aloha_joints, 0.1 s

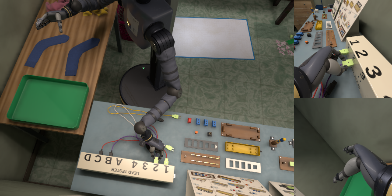R joints 14 40 -9 135 17 -38 105, 531 -175 434, 57 82 -5, 80 -53 28, 96, tips 15 -12 123, 21 106 124, 4 106 125, -13 107 122, -28 104 102. L joints -4 32 19 91 -19 -94 135, 351 666 56, 35 50 -79, 81 -59 -1, 3, tips 16 -35 124, 20 -62 126, 6 -45 63, -10 -43 56, -22 -41 51. Torso joints 734. Base. Camera 524 786 1383, -22 -33 -92, -85 52 2
[-0.074, 0.563, 0.336, 1.586, -0.333, -1.641, 2.364, 0.04, 0.016, -0.035, 0.124, 0.020, -0.062, 0.126, 0.006, -0.045, 0.063, -0.010, -0.043, 0.056, -0.022, -0.041, 0.051, 0.252, 0.702, -0.149, 2.348, 0.304, -0.668, 1.837, 1.00, 0.015, -0.012, 0.123, 0.021, 0.106, 0.124, 0.004, 0.106, 0.125, -0.013, 0.107, 0.122, -0.028, 0.104, 0.102, 0.734, 0.000, 0.000, 0.000]

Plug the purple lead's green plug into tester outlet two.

[-0.045, 0.578, 0.323, 1.544, -0.333, -1.591, 2.361, 0.00, 0.017, -0.051, 0.119, 0.019, -0.040, 0.118, 0.006, -0.045, 0.063, -0.010, -0.043, 0.055, -0.021, -0.041, 0.051, 0.270, 0.691, -0.168, 2.335, 0.298, -0.674, 1.831, 1.00, 0.015, -0.012, 0.123, 0.021, 0.106, 0.124, 0.004, 0.106, 0.125, -0.013, 0.107, 0.122, -0.028, 0.104, 0.102, 0.734, 0.000, 0.000, 0.000]
